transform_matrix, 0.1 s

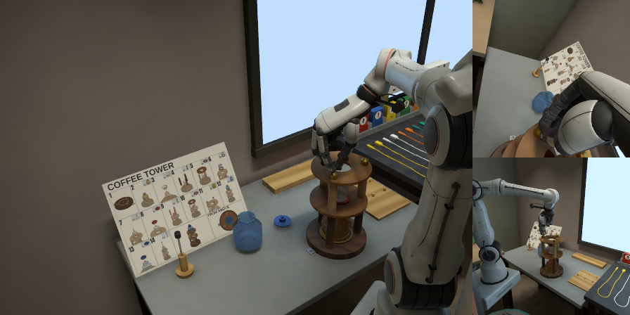R 372 -194 323, -1 0 -100, 77 64 -1, 0, tips 22 57 176, 34 73 178, 9 73 178, -14 57 94, -30 55 85. Base. Camera -84 663 935, 59 -62 -52, -75 -66 -7
matrix: -0.637 0.771 -0.008 0.372 0.771 0.637 0.001 -0.194 0.006 -0.005 -1.000 0.323; gripper: 0.000; thumb: 0.022 0.057 0.176; index: 0.034 0.073 0.178; middle: 0.009 0.073 0.178; ring: -0.014 0.057 0.094; little: -0.030 0.055 0.085
base: 0.000 0.000 0.000

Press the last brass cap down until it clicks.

matrix: -0.637 0.771 -0.008 0.371 0.771 0.637 0.001 -0.194 0.005 -0.005 -1.000 0.321; thumb: 0.022 0.059 0.176; index: 0.033 0.072 0.177; middle: 0.009 0.072 0.177
